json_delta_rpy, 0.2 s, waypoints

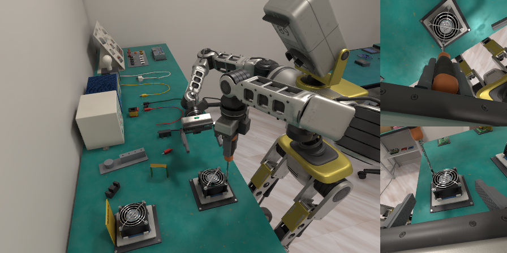R 382 -81 125, 11 92 -38, 99 -12 0, 110. L 361 59 219, 0 0 -100, -83 -56 -1, 29. Base. Camera 649 517 694, -28 -76 -59, -93 37 -3

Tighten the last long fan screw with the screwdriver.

{"right": {"position": {"x": 0.1, "y": -0.2, "z": 0.1}}, "left": {"position": {"x": 1.0, "y": 0.0, "z": -2.0}, "rotation": {"roll": 0.0, "pitch": 0.0, "yaw": -28.5}, "grip": 0.00}}
